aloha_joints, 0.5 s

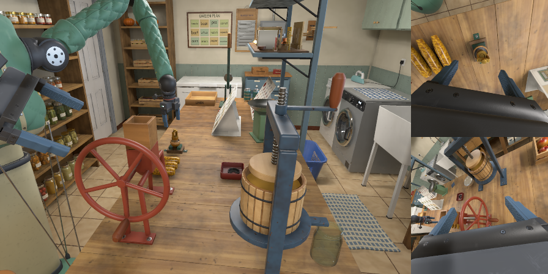R joints 77 54 -67 115 -93 50 32, 782 -112 486, 42 69 -59, 58 -70 -41, 110. L joints -3 122 -46 128 -97 36 -149, 380 663 187, -1 10 -99, 1 99 10, 92. Torso joints 883. Base. Camera 1234 -357 650, -49 78 -39, 85 53 -1
[-0.053, 2.129, -0.810, 2.232, -1.698, 0.631, -2.607, 0.84, 1.344, 0.938, -1.172, 2.016, -1.626, 0.873, 0.562, 1.00, 0.883, 0.000, 0.000, 0.000]

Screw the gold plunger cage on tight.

[-0.093, 2.148, -0.734, 2.293, -1.834, 0.733, -2.427, 1.00, 1.347, 0.938, -1.172, 2.019, -1.629, 0.874, 0.567, 1.00, 0.883, 0.000, 0.000, 0.001]
